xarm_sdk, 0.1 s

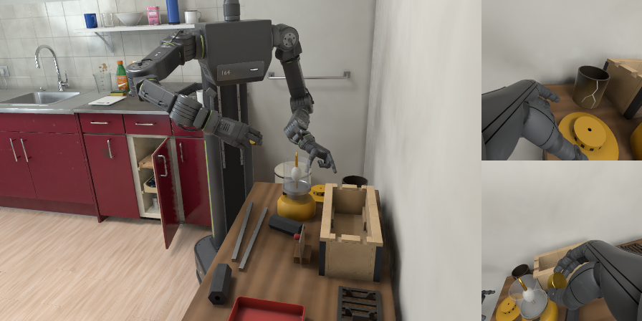R 619 -148 281, -34 71 -62, 90 43 0, 20, tips 13 24 104, 20 56 105, 6 57 105, -9 36 47, -18 35 43. L 474 157 72, 64 -37 -67, -51 -86 -1, 59, tips 13 9 104, 13 -87 104, 6 -37 63, -9 -33 58, -18 -32 51. Base. Camera 1563 -506 624, -88 30 -37, 34 94 -5
right.set_servo_cartesian([618.9, -148.0, 281.2, 179.9, -52.0, 115.4])
right.set_gripper_position(213)
right.move_thumb(13.3, 23.8, 104.1)
right.move_index(20.2, 56.0, 104.9)
right.move_middle(5.9, 57.3, 105.2)
right.move_ring(-8.6, 36.3, 47.1)
right.move_little(-18.2, 35.1, 42.9)
left.set_servo_cartesian([474.3, 156.7, 71.8, -179.5, -47.6, -31.0])
left.set_gripper_position(619)
left.move_thumb(12.9, 9.3, 103.6)
left.move_index(13.1, -87.2, 104.4)
left.move_middle(5.5, -36.9, 62.6)
left.move_ring(-8.7, -33.4, 58.0)
left.move_little(-18.1, -32.4, 51.0)
base.move(0.0, 0.0, 0.0)

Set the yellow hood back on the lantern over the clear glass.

right.set_servo_cartesian([618.9, -148.0, 281.3, 179.9, -52.0, 115.4])
right.set_gripper_position(53)
right.move_thumb(16.8, 39.9, 99.0)
right.move_index(18.1, 47.7, 103.0)
right.move_middle(5.0, 49.9, 102.3)
right.move_ring(-8.7, 36.6, 46.9)
right.move_little(-17.9, 35.1, 43.0)
left.set_servo_cartesian([491.2, 145.7, 53.3, -179.5, -47.6, -31.1])
left.set_gripper_position(543)
left.move_thumb(12.9, 3.3, 104.6)
left.move_index(13.1, -83.9, 104.9)
left.move_middle(5.6, -36.8, 62.5)
left.move_ring(-8.7, -34.2, 55.3)
left.move_little(-18.1, -32.5, 49.8)
base.move(0.0, 0.2, 0.0)
